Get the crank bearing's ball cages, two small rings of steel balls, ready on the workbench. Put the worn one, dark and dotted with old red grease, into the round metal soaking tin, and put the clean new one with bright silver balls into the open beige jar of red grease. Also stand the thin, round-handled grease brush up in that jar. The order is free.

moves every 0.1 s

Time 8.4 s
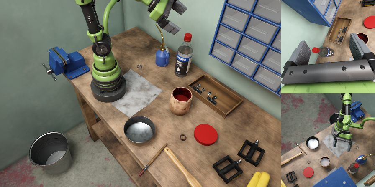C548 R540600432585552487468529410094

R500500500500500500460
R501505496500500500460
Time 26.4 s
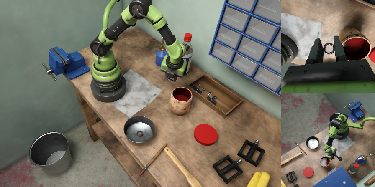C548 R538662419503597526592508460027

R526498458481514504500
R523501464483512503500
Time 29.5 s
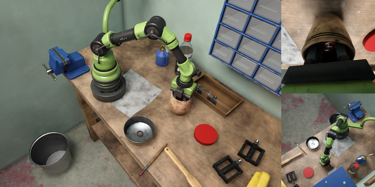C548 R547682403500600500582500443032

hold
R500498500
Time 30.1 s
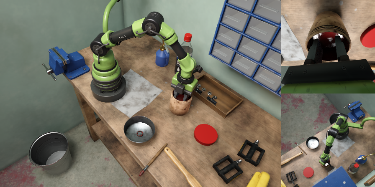C548 R547675403500600500582499443032

R495452489499501502500
R489455478496502503500
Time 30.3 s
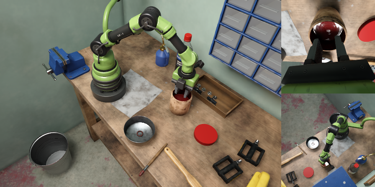C548 R547667402500600499582500442032

R482473462494502505500
R475492449492503507500
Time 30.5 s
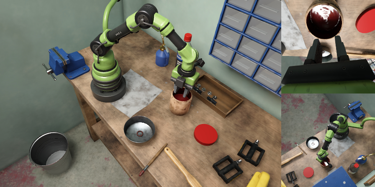C548 R544662395497600496581500441032

R472507441491503509500
R470514437490503510500
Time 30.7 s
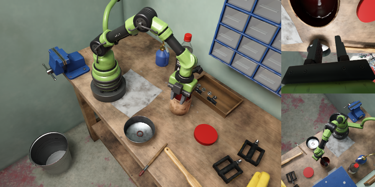C548 R539664386492599491580501440032

R470517437489503509500
R469519437489503509500
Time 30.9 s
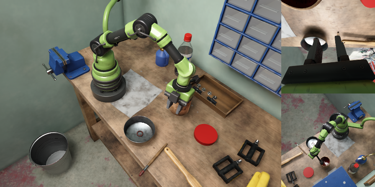C548 R534666376487598485579502439032

R469520438489503509500
R468521438489502508500
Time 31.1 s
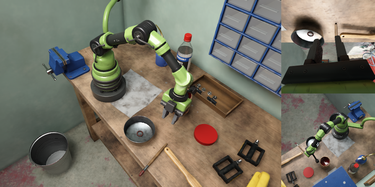C548 R529670366482596480578502437032

R468522439489502508500
R469523441489502508500
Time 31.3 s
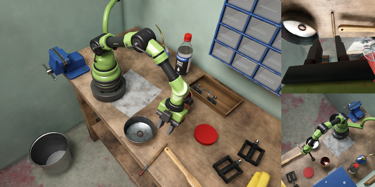C548 R524673356477594475577502436032

R471525446490502507500
R474527453491502506500
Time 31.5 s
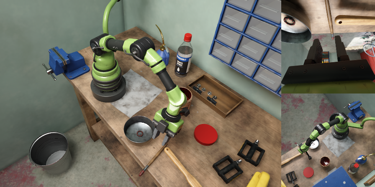C548 R519677347473592470576501435032

R480530465493501504500
R487532477
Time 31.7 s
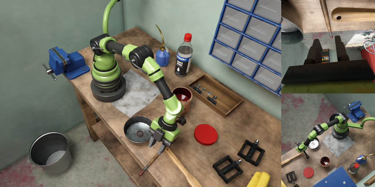C548 R516682341471590467576501434032

R493530488
R496525494
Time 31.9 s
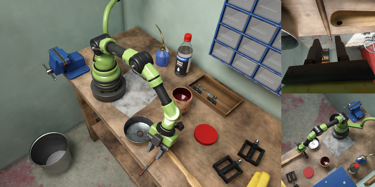C548 R515687339470589466576500434032

R498516497
hold
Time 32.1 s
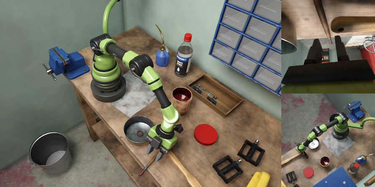C548 R514689339470589466576500435032

hold
hold
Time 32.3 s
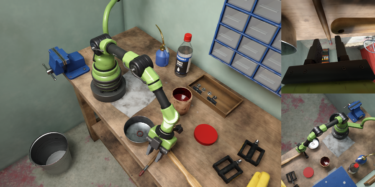C548 R514690339470589466576500435032

hold
R499508499500501500500
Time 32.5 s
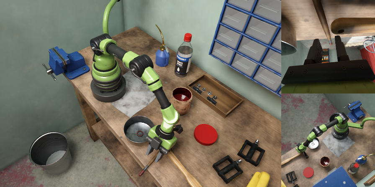C548 R514690339470589466576500435032

R497515497
R497518497
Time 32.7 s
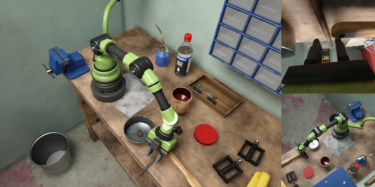C548 R514692338470589466575500434032

R497516497
hold
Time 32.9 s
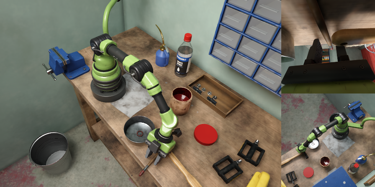C548 R513695338470589466575500434032

R499505499
hold
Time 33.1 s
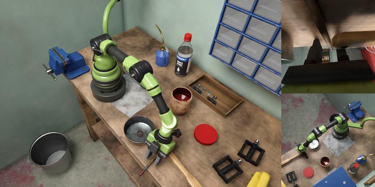C548 R513696338470589466575500434032

hold
hold
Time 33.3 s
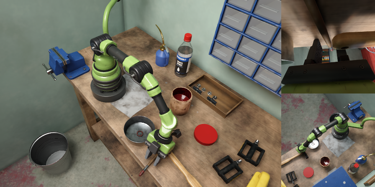C548 R513696338470589466575500434032

R500500500500500500467
hold
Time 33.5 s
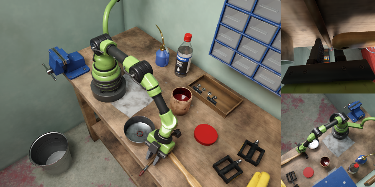C548 R513696338470589466575500434014

hold
hold
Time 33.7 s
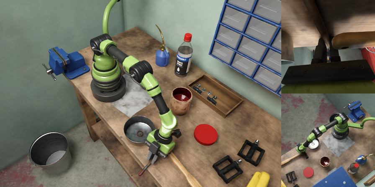C548 R513696338470589466575500434010

R501495501
R502485502
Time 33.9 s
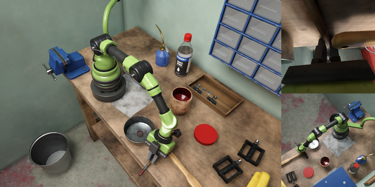C548 R513695338470589466575500434010

R504473507501501499500
R505462512503502497500
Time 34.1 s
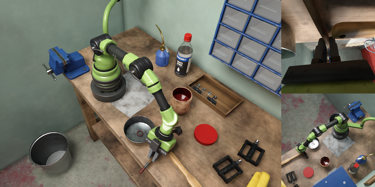C548 R514690339470590467575500434010

R507458520507504493500
R508459527511505489500
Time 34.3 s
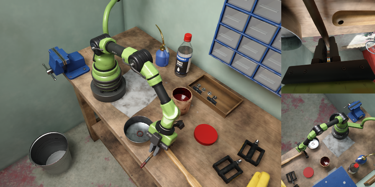C548 R515683342474592471573499432010

R510464533514506486500
R512468535515507483500
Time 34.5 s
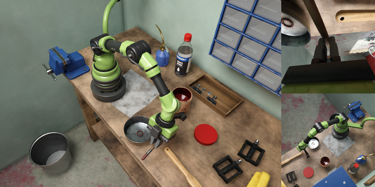C548 R517677348480596478571499430010

R515471537515507482500
R519473538514508481500
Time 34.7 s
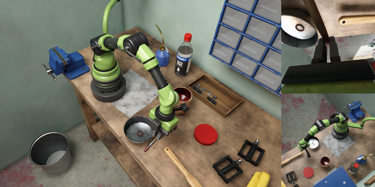C548 R519673354490599487568497427010

R522473539514508481500
R525474540513508480500
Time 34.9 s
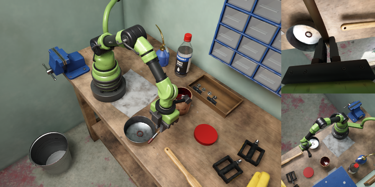C548 R523668360500600494564496424010

R527474541513508480500
R528474542513509480500
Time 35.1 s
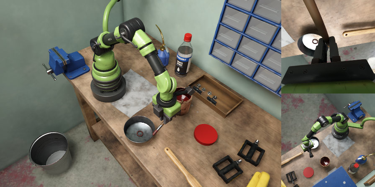C548 R527664367511599501560494420010

R528475542512509480500
R528475541512509480500
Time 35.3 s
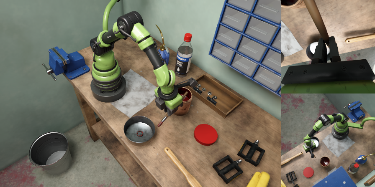C548 R532660373522597506555493417010

R527476540512509480500
R526476538511509480500
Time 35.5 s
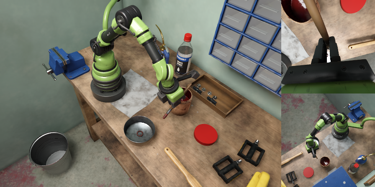C548 R536656380533594511550493414010

R524477536511510480500
R523478535511511480500
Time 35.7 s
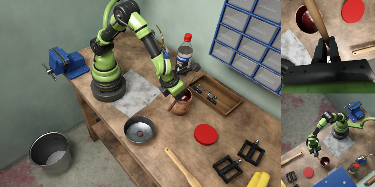C548 R540652386544589514545492411010

R522480534511511481500
R522483533511512481500
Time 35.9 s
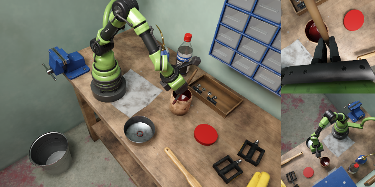C548 R544649391554582516538493408010

R521487531510512482500
R519491528509512484500
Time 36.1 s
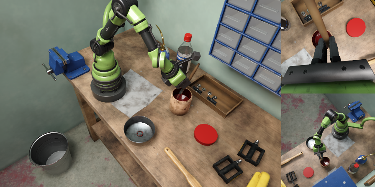C548 R547647397564575517531495405010

R516496524508512487500
R512499519506511491500
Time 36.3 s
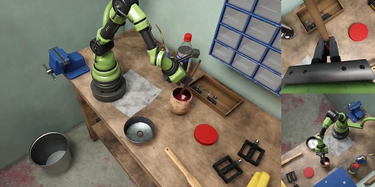C548 R550646401570570516525497403010

R509503514505510494500
R506506510503507496500
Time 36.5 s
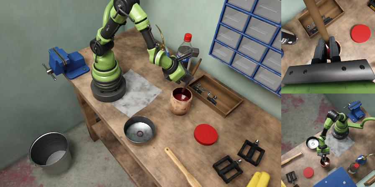C548 R551647403573567514519499402010

R503507506502505498500
hold
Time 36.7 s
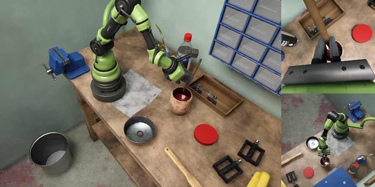C548 R552648404574566512517500401010

R500503501
hold
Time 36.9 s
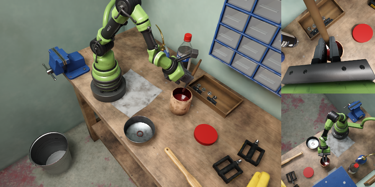C548 R552649404574566512516500401010

hold
hold
